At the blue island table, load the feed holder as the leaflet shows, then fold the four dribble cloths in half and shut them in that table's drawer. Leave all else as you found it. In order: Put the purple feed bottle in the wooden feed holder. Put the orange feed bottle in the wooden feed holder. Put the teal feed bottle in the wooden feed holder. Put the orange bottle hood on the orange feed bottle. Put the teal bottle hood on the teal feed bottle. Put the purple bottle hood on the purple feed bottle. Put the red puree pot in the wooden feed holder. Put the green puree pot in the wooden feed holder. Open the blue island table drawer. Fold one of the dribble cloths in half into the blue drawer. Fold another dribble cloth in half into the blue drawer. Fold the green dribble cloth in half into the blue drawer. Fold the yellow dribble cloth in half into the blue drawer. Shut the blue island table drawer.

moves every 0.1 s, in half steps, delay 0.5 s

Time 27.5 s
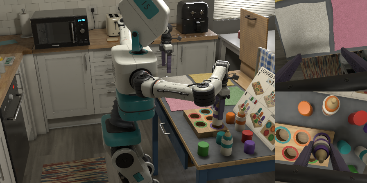C525 R597707615500600500518500402049e563643548 L542692753500600500517500402128e475626788

R499512498
R500508500
R500506500
R500508500
R500510500
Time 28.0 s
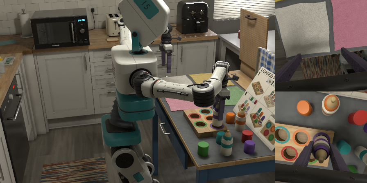C525 R597708615500600500518500402049e563643548 L542692753500600500517500402128e475626788

R500514500e501496502
R500514500e500498500
R498512501
R498514501
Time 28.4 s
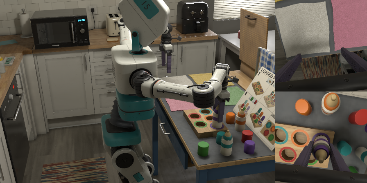C525 R597710615500600500518500402049e563644548 L542692753500600500517500402128e475626788

R500514500
hold
hold
R500504500
